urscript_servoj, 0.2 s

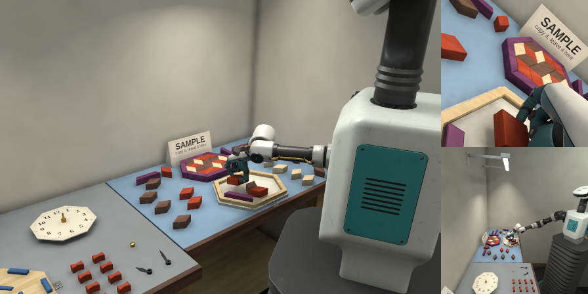R joints -5 52 92 30 -55 37, 425 -555 59, 0 0 -100, 88 -47 0, 20, tips 16 23 107, 17 69 108, 6 45 63, -11 42 56, -22 42 51. Torso joints 446. Base. Camera 30 646 730, 33 -86 -39, -93 -37 2
servoj([-0.0934, 0.9093, 1.6088, 0.5253, -0.9554, 0.6542])
rq_move(203)
set_thumb([0.016, 0.023, 0.107])
set_index([0.017, 0.069, 0.108])
set_middle([0.006, 0.045, 0.063])
set_ring([-0.011, 0.042, 0.056])
set_little([-0.022, 0.042, 0.051])
set_torso([0.446])
set_base([0.000, 0.000, 0.0000])

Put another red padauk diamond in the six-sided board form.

servoj([-0.0859, 0.8945, 1.5951, 0.5177, -0.9507, 0.6422])
rq_move(243)
set_thumb([0.016, 0.028, 0.105])
set_index([0.018, 0.062, 0.105])
set_middle([0.006, 0.045, 0.064])
set_ring([-0.011, 0.043, 0.056])
set_base([0.000, 0.000, -0.0004])
